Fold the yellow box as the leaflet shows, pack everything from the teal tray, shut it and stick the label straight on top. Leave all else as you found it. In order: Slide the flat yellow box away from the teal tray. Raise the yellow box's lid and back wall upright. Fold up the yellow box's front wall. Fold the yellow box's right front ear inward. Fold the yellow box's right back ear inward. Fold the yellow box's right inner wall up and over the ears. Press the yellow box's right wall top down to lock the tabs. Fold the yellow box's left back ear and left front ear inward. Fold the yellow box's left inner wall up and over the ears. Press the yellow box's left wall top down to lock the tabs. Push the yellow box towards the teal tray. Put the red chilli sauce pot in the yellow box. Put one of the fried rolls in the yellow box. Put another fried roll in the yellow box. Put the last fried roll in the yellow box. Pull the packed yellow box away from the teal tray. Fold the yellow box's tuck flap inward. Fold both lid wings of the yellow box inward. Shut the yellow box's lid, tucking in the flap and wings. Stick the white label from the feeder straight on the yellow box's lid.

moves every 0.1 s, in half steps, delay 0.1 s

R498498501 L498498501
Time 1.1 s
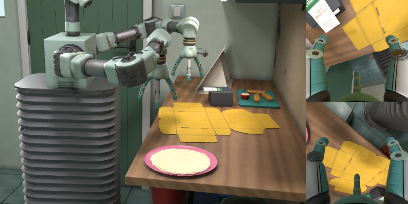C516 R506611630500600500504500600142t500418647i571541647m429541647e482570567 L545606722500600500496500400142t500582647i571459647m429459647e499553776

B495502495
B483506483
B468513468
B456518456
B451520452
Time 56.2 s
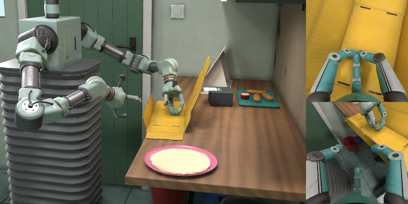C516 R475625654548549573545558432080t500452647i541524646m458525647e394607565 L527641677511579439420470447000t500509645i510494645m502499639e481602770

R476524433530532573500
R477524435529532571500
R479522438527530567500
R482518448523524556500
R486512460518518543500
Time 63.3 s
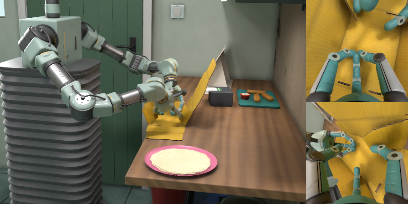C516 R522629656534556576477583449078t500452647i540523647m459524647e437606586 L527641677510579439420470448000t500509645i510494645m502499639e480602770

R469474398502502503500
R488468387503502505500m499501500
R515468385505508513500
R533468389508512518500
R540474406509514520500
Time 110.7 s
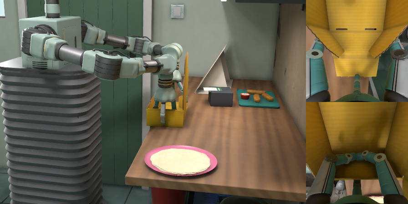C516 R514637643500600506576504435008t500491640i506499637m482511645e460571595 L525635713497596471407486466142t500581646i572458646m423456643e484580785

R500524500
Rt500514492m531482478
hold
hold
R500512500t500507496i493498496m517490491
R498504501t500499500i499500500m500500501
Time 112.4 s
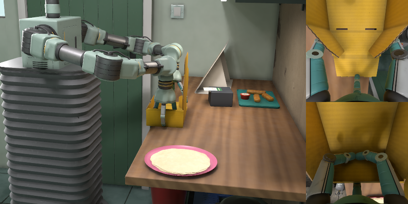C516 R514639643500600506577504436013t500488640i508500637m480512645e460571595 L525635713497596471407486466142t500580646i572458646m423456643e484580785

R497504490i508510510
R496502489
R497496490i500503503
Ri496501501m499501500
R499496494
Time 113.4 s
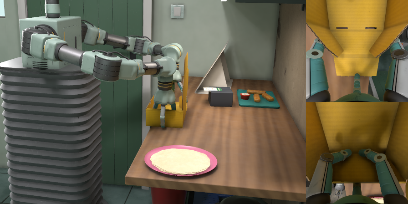C516 R514639641500600506577504436029t500476647i515505647m476514647e459572594 L525635712497596471407487466142t500583645i573457645m424457644e484580785

Ri492499499 Lt500495502i497503502
Ri491499499
Ri491499499
Rt500501500i494501498m502499500
Rt500512495i482494488m515491493
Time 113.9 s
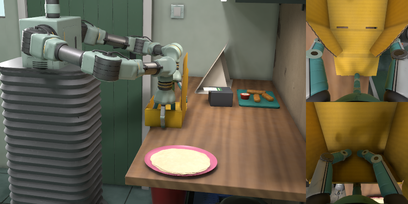C516 R514639641500600506577503436026t500476647i511502648m476514647e459572593 L525635712497596471407487466142t500581646i572458646m426457644e484580785

Rt500523489i470487476m528483484
Rt500528484i465484467m534480475
Rt500517490i470488475m529485481
Rt500515491i473487476m526487482
Rt500516490i471486474m527486480
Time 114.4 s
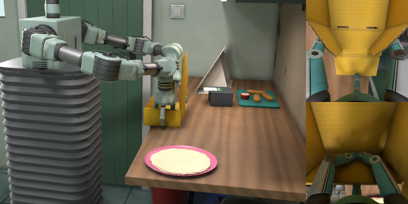C516 R514640640500600506576503436004t500489641i503498643m485507643e459572593 L525635712497596471407487466142t500580647i571459646m426458644e484580785

hold
hold
R499502505
R499508505
R499516505
R499516505
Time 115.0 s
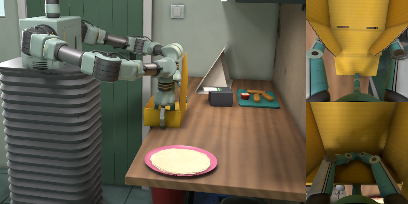C516 R514640640500600506576503436004t500489641i502498643m485507643e459572593 L525635712497596471407487466142t500580647i571459646m426458644e484580785

R499514505
R499514505t500517490
Rm527487481
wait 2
R492504507t500516490i473488475m527487482
R488496507t500509496i484494487m519492490
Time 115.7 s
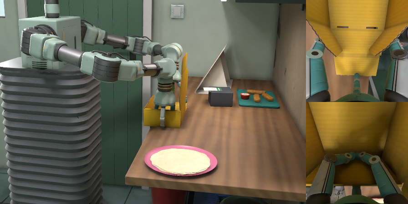C516 R514641640501600505576503436005t500488642i502498643m485506642e459572594 L525635712497596471407487466142t500580647i571459646m426457644e484580785

R488492507t500495502i505507500m503501500
R490490506t500485505i520515504m492506504
Ri522516504m490506504
R496492505t500489503i522516503m489505503
R498492501i510506501m495503501e503506505
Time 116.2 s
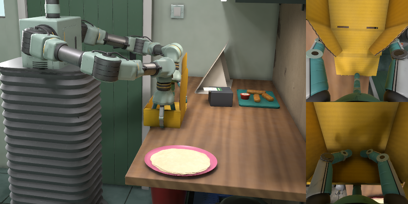C516 R513640641500600506577503436032t500475646i519511646m479512646e459572593 L525635712497596471407487466142t500580647i571459646m426458645e484580785

R498492501i502501500m499501500
R498486501i498498500m501499500
R498480501
R498476501
R500476500
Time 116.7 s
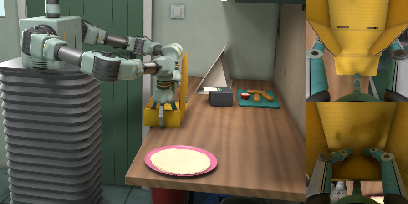C516 R513638641500600506577504436039t500473646i524514646m476514647e459572593 L525635712497596471407487466142t500580647i571459646m426458645e484580785

R499482498
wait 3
R498498501
hold
R498496501
R498480501
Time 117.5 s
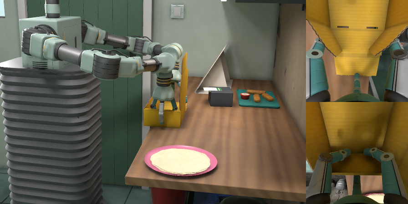C516 R513635641500600506577504436038t500473646i524514646m476513647e459570592 L525635712497596471407487466142t500580647i571459646m426458645e484580785

R497458499
R497432499
R495418496502502499500t500504500i497498500m504498500
R495422487t500504499i495497499m506497498
R493440476t500513495i484491493m517490492
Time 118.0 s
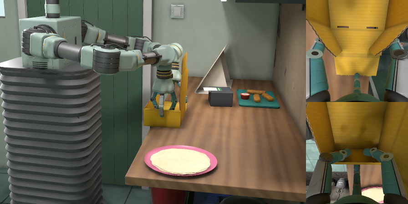C516 R512626641501600506576503436035t500475646i523513646m478513647e459565591 L525635712497596471407487466142t500580647i571459646m426458645e484580785

R493472472t500503499i497498499m504498498
R493500476t500509497i489493495m512493495
R496522484t500494503i506504504m492505504
R498530492
R498524497m491505504
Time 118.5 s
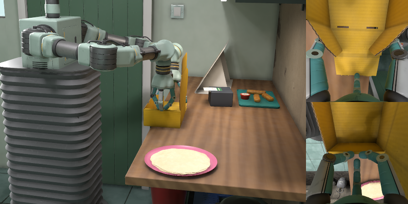C516 R512622637501600507576504435016t500483644i514508644m487508644e457561588 L525635712497596471407487466142t500580647i571459646m426457645e484580785

Rt500493503i506504503
Rt500492504i508505504
Rt500491505i509506504
Rt500490505i510506504
Rt500488505i511507504
Rt500487505i511507504
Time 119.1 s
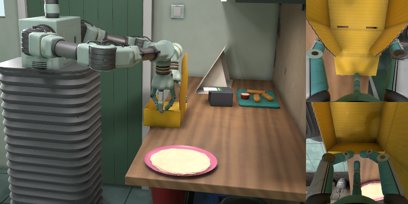C516 R512622636501600507576504435022t500482644i515508644m480511646e457562588 L525635712497596471407487466142t500580647i571459646m427457645e484580785

Rt500486505i511508505
Rt500486505i512508505
Rt500485505
Rt500484506i512509505 L496506498t500496501i496502502m507505504
Rt500484506i513510505 L497494495497502502500t500486503i482510506m521513507
Rt500483506 L498480492499504503500t500473504i465520506m538522507
Rt500483506i512510505 L496478489498504504500t500464503i454527502m551530504
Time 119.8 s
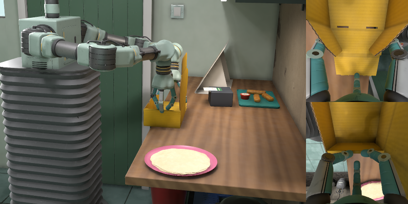C516 R512622636502600507576504435026t500480645i519510645m480511646e457561588 L525635713497596471407487466142t500577647i568460648m427458645e484580785

Ri512510505 L495480482495504503500i462523499
Rt500482505 L493488476i476515497m549528502
Rt500482505i512508505 L494494473491502500500t500494500i490507499
R498512501t500503499i499498500 L497498486494500501500t500490497i486509488m534519484
Rt500512497i492493497 L496496493493500500500t500508495i521489496m485491496
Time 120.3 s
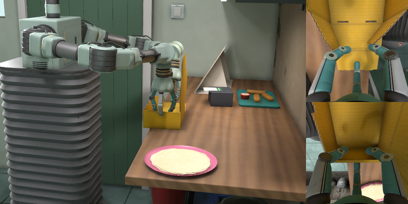C516 R511625636500600507576504435048t500463651i529519650m479512647e456563588 L525633711494595471406485469048t500540650i521487650m473485650e485578784

Rt500513496i491492496 L494494497t500512495i523487498
Rt500508497i494495497 Lt500516496m474485504
Rm502499500 Lt500511497
hold
Rm503499499 Lt500503500
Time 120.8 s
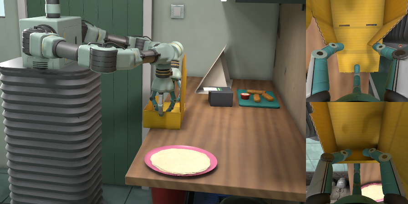C516 R511625636501600506576504435032t500476647i521512647m479512647e456563588 L525632710495595468406484469080t500551644i540477647m460477647e485579785

R497498499 Lt500500501
R497496499 Lt500499502
R499494498497500499500 L496496498t500497502
R501492497 L497496495498500501500t500497502
L496496493t500496501
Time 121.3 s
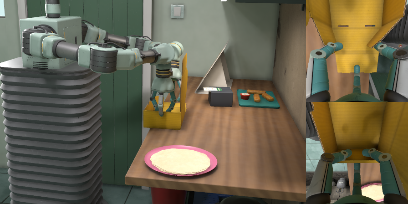C516 R512625636501600506576504435031t500477646i521512647m480512647e456563588 L525632709495594468406484469083t500553645i541476647m459476647e485579785

Rm501499500 L498496492497500502500t500496501
L497498490
Rm501498500 L496498489496500500500t500498500
R497498499 L495498487496500500500
L495498487
